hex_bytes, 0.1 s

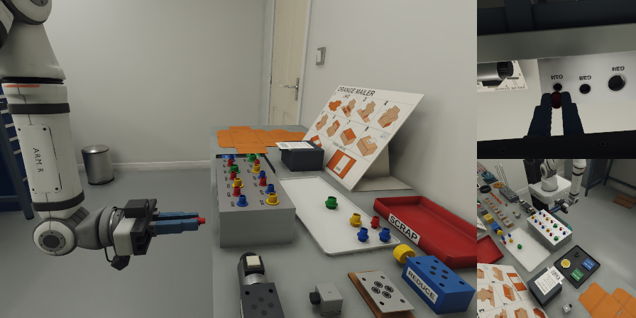R -85 266 386, 99 0 12, -11 1 99, 11. Base. Camera 1114, 0 34 94, 100 -1 0

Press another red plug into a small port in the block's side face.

7FF807808800800800FF1800800800
